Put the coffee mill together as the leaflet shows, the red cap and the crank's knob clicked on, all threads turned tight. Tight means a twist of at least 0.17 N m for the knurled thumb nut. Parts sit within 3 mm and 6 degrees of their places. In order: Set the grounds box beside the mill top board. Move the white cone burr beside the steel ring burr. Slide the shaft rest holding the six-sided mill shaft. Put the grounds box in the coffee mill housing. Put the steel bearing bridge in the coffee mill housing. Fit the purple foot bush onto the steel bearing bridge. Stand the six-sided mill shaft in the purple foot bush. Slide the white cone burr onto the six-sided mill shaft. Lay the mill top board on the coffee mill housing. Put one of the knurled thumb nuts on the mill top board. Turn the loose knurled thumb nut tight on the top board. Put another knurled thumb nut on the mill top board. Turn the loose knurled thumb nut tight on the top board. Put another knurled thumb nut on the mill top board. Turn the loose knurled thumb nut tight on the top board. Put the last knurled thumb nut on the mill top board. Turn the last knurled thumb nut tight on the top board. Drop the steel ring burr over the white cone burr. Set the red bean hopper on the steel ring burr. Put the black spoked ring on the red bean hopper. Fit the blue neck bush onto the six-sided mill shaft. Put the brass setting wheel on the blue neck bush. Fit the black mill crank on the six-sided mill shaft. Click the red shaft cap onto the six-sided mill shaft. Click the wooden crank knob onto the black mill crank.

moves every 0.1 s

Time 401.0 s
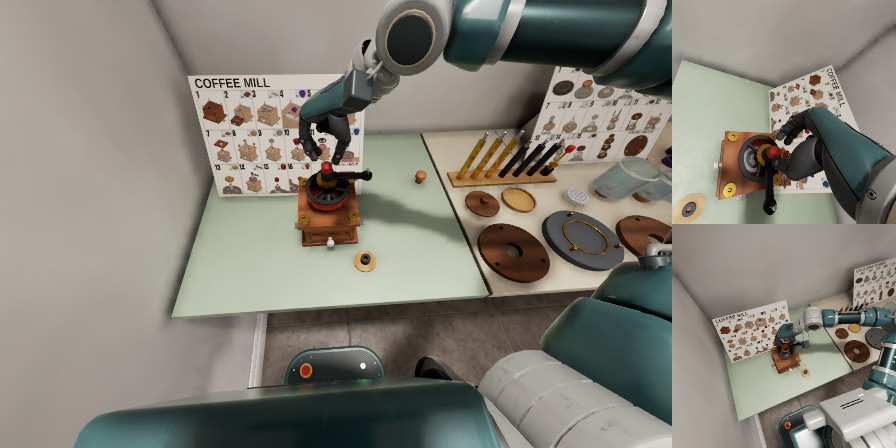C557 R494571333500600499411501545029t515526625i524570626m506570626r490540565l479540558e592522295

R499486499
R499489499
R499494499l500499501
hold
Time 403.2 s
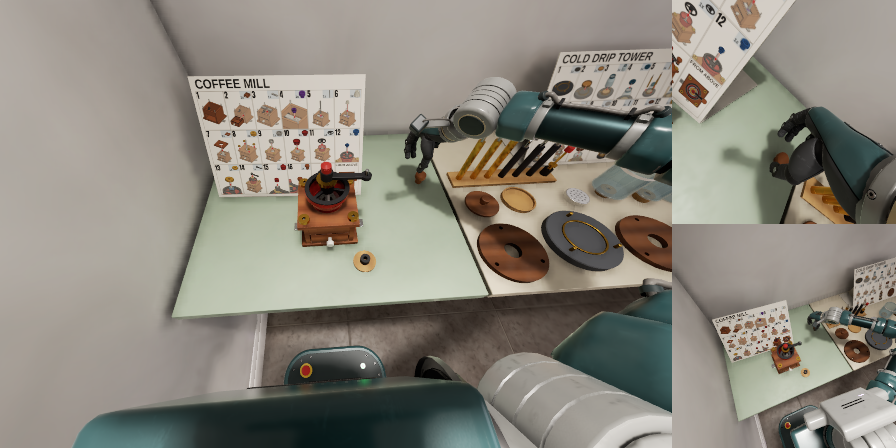C557 R554607368500600498482502598041t514519625i524575626m506575626r490540566l478539560e610539282

R535531519501514499500
R524525513501509500500
R512516507500505500500
R503509502
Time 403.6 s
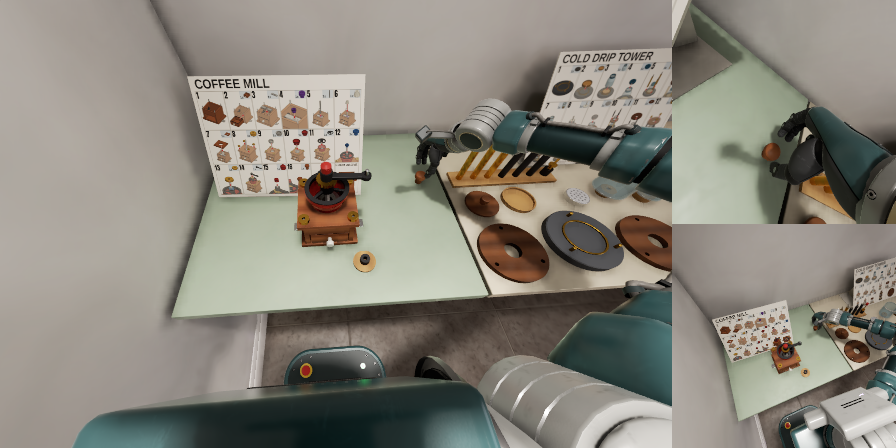C557 R563616372499600498494502600041t514519625i524575626m506575626r490540566l478539560e609543283

Re501507500
hold
hold
R499499499
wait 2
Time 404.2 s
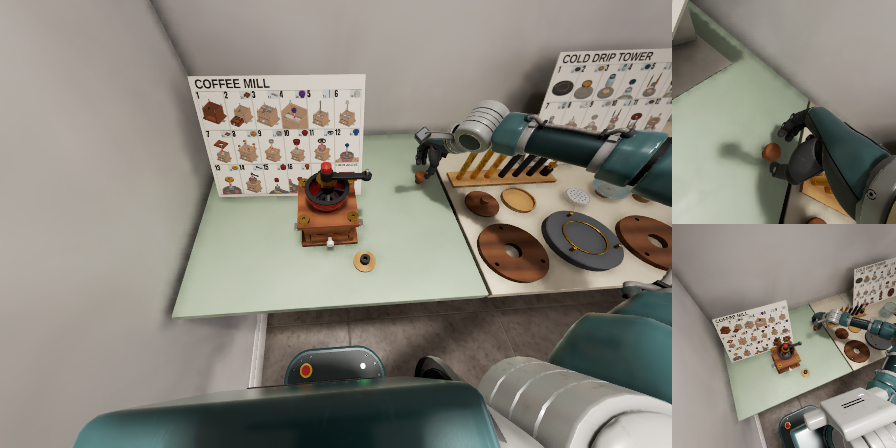C557 R563617373500600498494502600041t514519625i524575626m506575626r490540566l478539560e610545283

R499506499501500500500
R499513499
R499517499
R499515500
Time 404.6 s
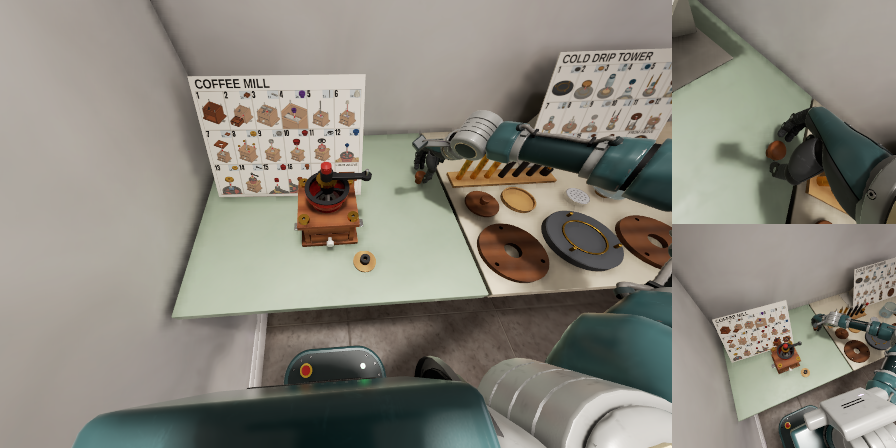C557 R563622373500600499494501600041t514519625i524575626m506575626r490540566l478539560e609547284

R499509499
R499504499
R499501499
hold
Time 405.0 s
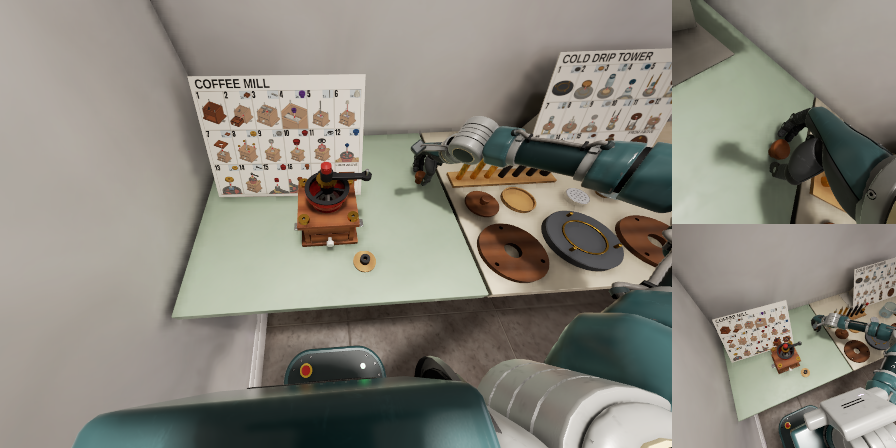C557 R563625373500600499494501600041t514519625i524575626m506575626r490540566l478539560e609548284

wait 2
Rt501507500i500494500m500494500
hold
Rt500507500i500494500m500494500
Rt500506500i500494500m500494500
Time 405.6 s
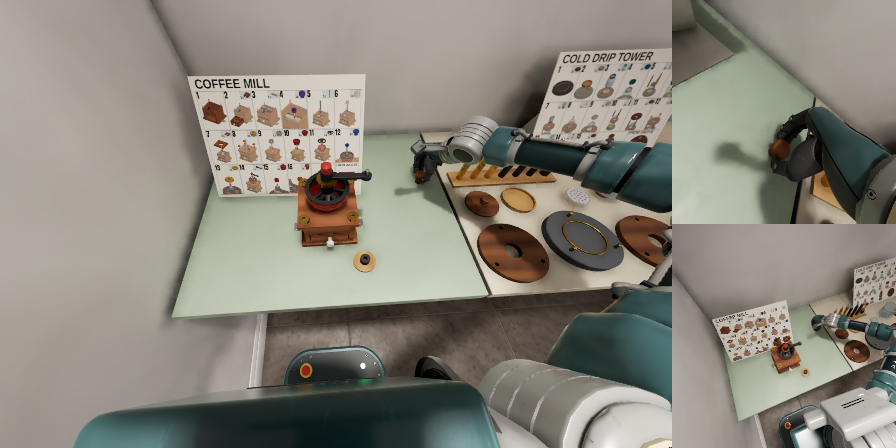C557 R563625373500600499494501600029t515525625i524569626m506569626r490540566l478539560e609548284

Rt500505500i500494500m500494500
Rt500501499i500498499m500499499
Rt501509498i499496499m500497498r500500499l501501499
Rt502518495i499494498m500494497r500500497l501500497
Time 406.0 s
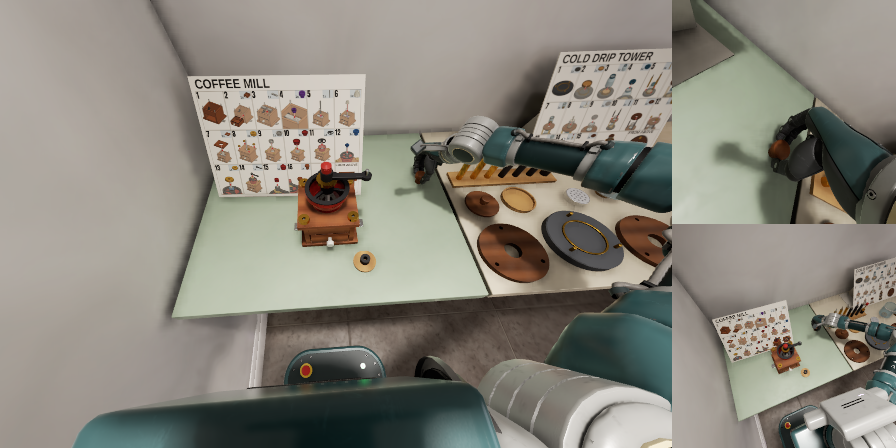C557 R563624373500600499494501600026t515526625i524566625m506567625r490540566l478539560e609548284

Rt502522493i498490497m499490496
Rr500500497l501500497
Ri498489497r500500497l501501497
Rm500490497r500500497
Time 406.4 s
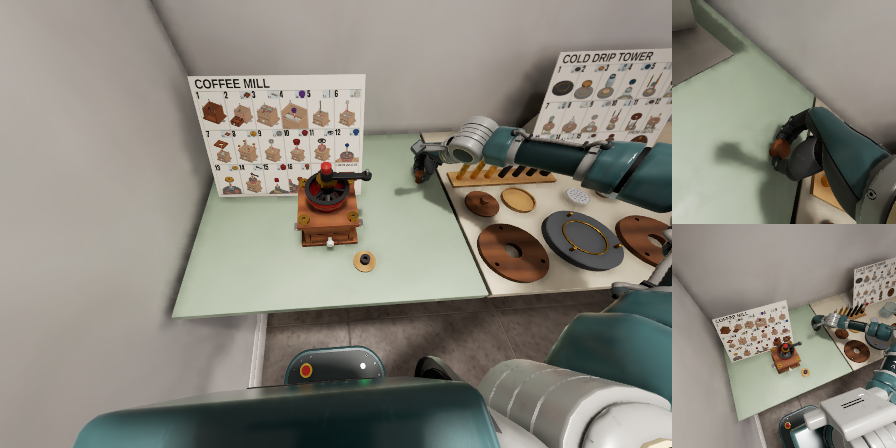C557 R563625373500600499494501600024t515528624i523567625m506567625r490540562l479539556e609548284

Rr500500497l500500498
Rr500500497l500500498
hold
R497492498r500501498l500501498
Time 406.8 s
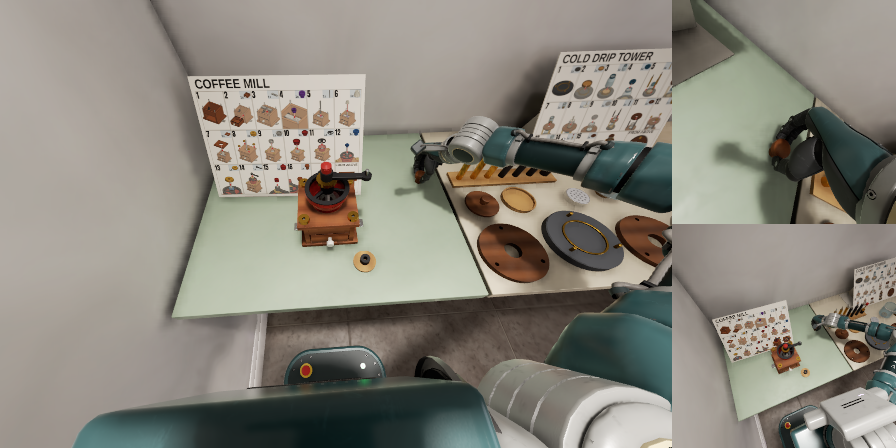C557 R563625373500600499494501600024t515528624i524567626m506567625r491540559l479540553e609548284

R495479496501498500500e501491497
R489464492501496500500
R483453487500493500500t501520494r499501499l500501499
R477450482499491500500
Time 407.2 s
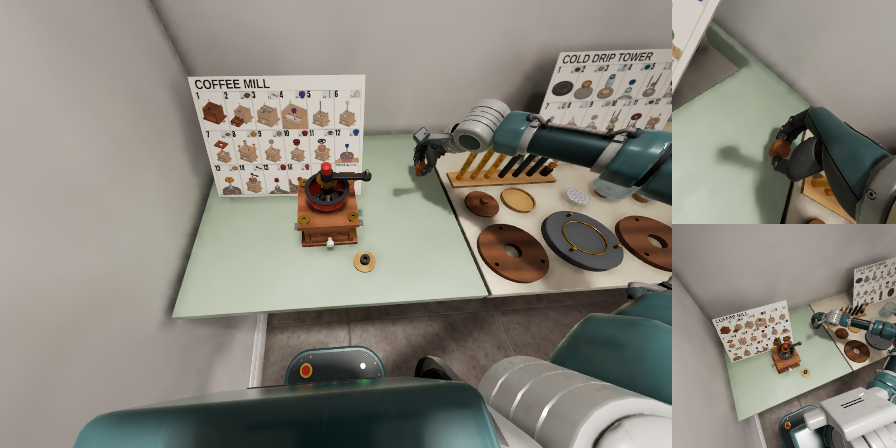C557 R560615371500600500491500600024t515528624i524567626m506566625r491541557l479541552e610544281

R473450478500489500500
R470454475500488500500m500490496r500502499
R468456473500488500500e501486493
R466459471499488500500
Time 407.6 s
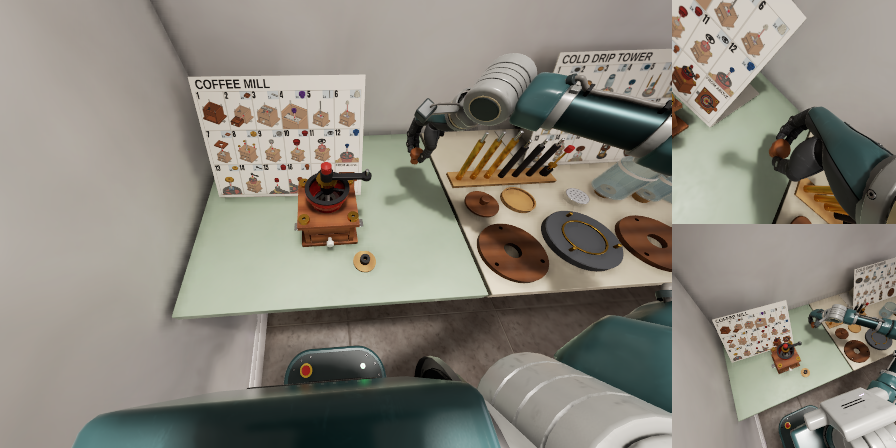C557 R547593361500600500473500596023t515528624i523567626m506566625r490543556l478541551e612539278

R464462469499488501500
R462466467500488501500
R461469466500488500500
R459473465500488500500e492484505
